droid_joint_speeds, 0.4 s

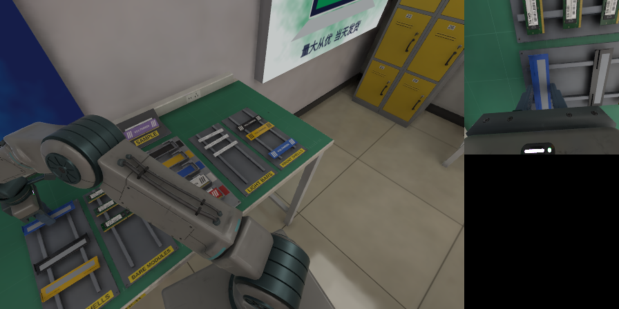R joints -38 56 16 64 -16 62 131, 514 473 37, 0 -1 -100, -97 -23 1, 34. Torso joints 521. Base. Camera -7 116 674, 59 -29 -76, -44 -90 0

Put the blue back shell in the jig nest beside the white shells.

[0.32, -0.41, 0.07, 0.67, -0.01, -0.24, -0.12, 0.77, 0.001, 0.000, 0.000, 0.000]
